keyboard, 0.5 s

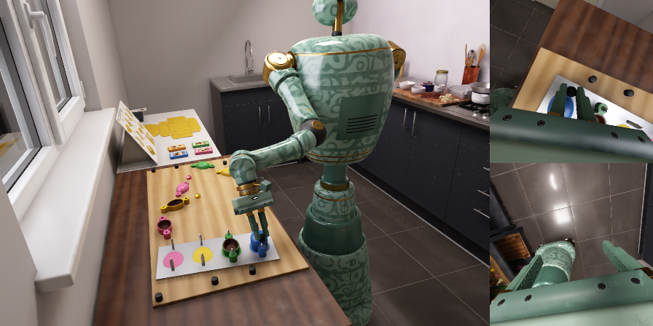R 503 590 1857, 0 100 0, 96 0 27, 110. L 10 599 836, 22 86 -45, -90 0 -43, 18. Base. Camera 695, -3 40 91, 100 6 0

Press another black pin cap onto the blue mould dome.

L> a1 f10 s1 x11
